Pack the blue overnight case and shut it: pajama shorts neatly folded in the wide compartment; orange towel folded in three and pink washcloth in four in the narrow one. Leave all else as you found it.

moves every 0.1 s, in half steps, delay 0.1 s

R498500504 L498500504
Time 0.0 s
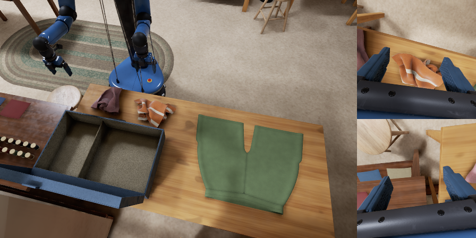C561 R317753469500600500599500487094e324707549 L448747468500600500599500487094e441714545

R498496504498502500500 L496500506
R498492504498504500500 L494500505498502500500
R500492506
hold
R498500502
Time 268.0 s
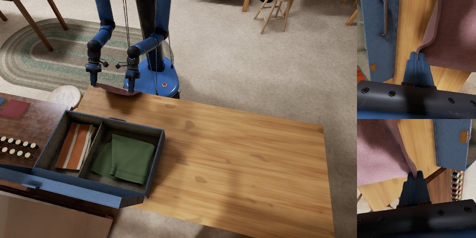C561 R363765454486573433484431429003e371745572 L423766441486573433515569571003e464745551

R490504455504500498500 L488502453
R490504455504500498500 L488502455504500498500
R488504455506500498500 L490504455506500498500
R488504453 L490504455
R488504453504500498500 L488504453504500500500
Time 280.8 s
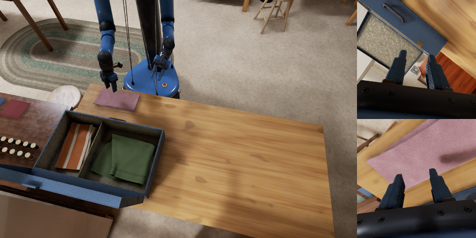C561 R391771452490598483586500449047e381727541 L462752457466534412589543482038e475748589

R509520489506480496503 L512480497484516473500
R509526489506480496500 L512482497486516473500
R509530491506480496500 L512482495486516473504
R507528493504480496500 L510484495486514475500
R504526496504484496500 L508486497488512479500
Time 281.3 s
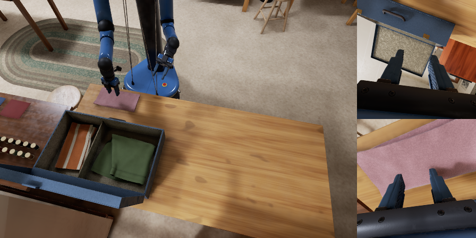C561 R394777448495599489594501466047e382721535 L466746456461532414592515464047e474748584

R502520498504488498500 L506490498491508483500
R502514500502490498500 L504492500493506487500
L500496502
hold
hold
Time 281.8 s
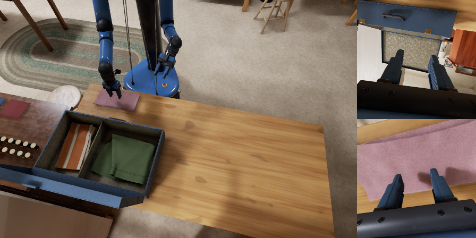C561 R395782446498600491597500477050e382718532 L468744455458531414590499456047e474748581

hold
R498504504
R498508504500498500500
R500510506
R500512506502498500500
R500516506502498500500
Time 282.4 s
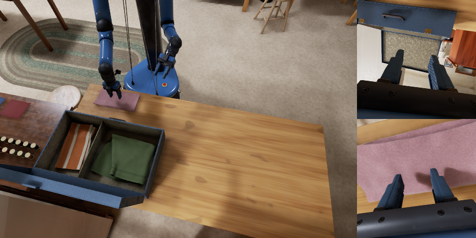C561 R395783446498600491597500478050e382718532 L468744455458531414590499456047e474748582

R500516506500498500500
R500514506500498500500
R500512506502496500500
R500510506
R498508506
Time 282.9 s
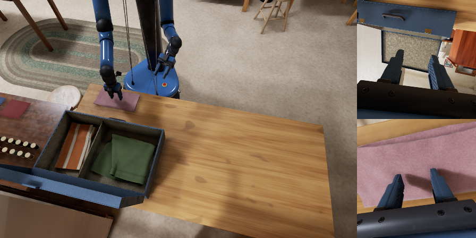C561 R395788447498600493598501480050e382716530 L468744455458531414590499456047e474748582

R498504506
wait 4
R500498506
hold
hold
hold
R498500506
R498504506
